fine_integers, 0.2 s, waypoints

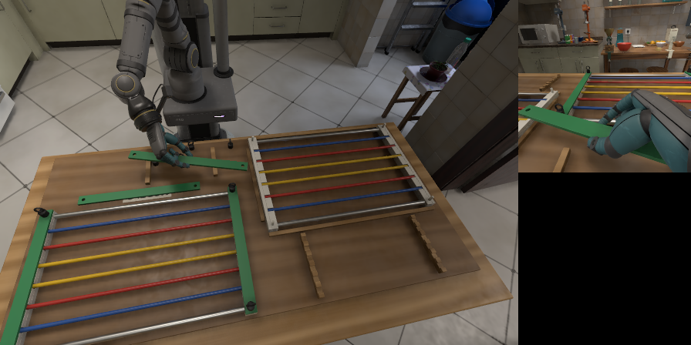R 547 4 84, 20 70 -68, 97 -26 1, 10, tips 13 23 104, 13 55 105, 5 35 57. Base. Camera 971 75 612, -56 16 -82, 19 98 6
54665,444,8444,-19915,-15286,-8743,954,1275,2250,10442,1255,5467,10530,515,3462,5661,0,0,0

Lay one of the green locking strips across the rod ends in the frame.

55638,5176,8792,-22707,-12318,-9944,0,1272,3000,10284,1364,4666,10303,511,3463,5676,-41,-87,0
